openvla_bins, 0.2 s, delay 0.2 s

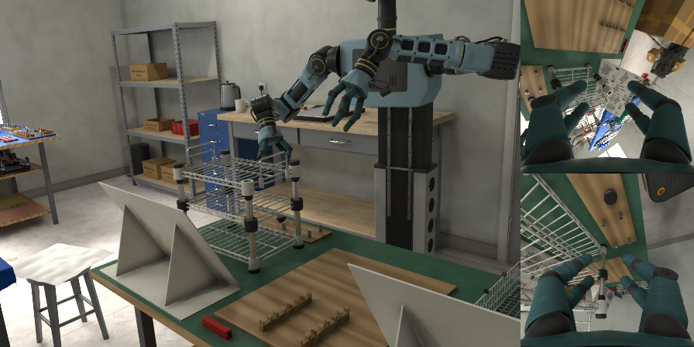R 57 -31 1641, 23 94 -26, 94 -14 31, 38, tips 19 -27 131, 19 27 131, -19 28 131, -19 -27 131. L 198 -141 1257, -50 87 -4, -43 -29 -85, 54, tips 18 35 131, 19 -35 131, -19 -35 131, -19 35 131. Base. Camera 627, -7 -96 -26

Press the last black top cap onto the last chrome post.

132 161 133 128 128 128 88 128 128 128 128 128 128 128 128 128 128 128 128 128 128 128 128 128 128 123 128 128 128 128 128 128 128 128 128 128 128 128 128 128 128
